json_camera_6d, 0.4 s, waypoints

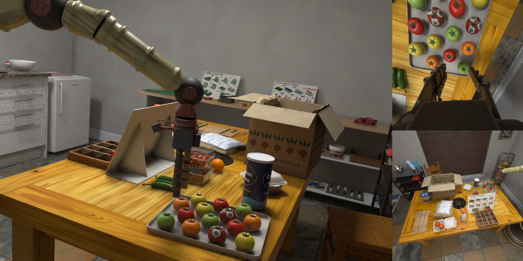R -51 162 1028, -11 97 22, -9 21 -97, 62. Base. Camera 1302, 11 -97 -22
{"arm": {"position": [-0.051, 0.162, 1.028], "rotation": [0.990, 0.129, -0.060, -0.086, 0.211, -0.974], "gripper": 0.062}, "base": [0.000, 0.000, 0.000]}

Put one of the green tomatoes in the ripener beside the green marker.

{"arm": {"position": [-0.054, 0.184, 1.033], "rotation": [0.990, 0.129, -0.059, -0.086, 0.211, -0.974], "gripper": 0.062}, "base": [0.000, -0.001, 0.000]}
